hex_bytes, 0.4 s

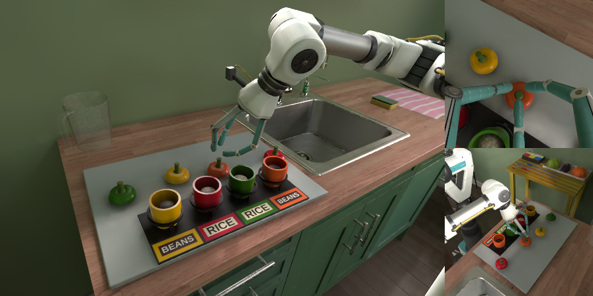R 19 349 561, -42 88 23, 80 24 55, 22, tips 0 -18 200, 15 9 200, -15 8 199. Camera 444, 3 53 85, 100 -6 0

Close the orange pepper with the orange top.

7D9813856800800800DF4800800800800800800800800800
